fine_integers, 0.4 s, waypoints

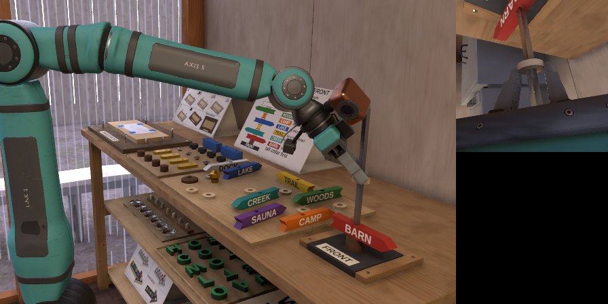R 546 -435 1001, 42 -53 -74, 79 61 1, 32. Camera -241 -982 1288, 61 75 -26, 78 -62 1
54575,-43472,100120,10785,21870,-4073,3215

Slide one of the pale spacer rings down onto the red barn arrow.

54466,-43457,91680,10799,21889,-4069,0
